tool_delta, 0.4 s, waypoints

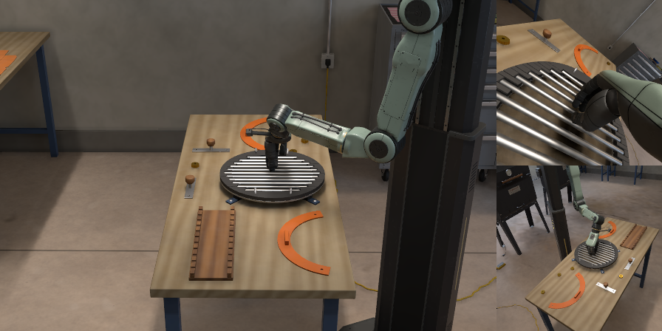R 77 1087 2141, -2 100 0, 3 0 100, 10, tips 20 42 148, 30 71 149, 8 71 148, -13 51 67. Base. Camera 1140, 0 45 89, 100 0 0

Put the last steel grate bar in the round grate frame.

R500500471500500500513t500492501i501504501m501503502r500500501 B500500500
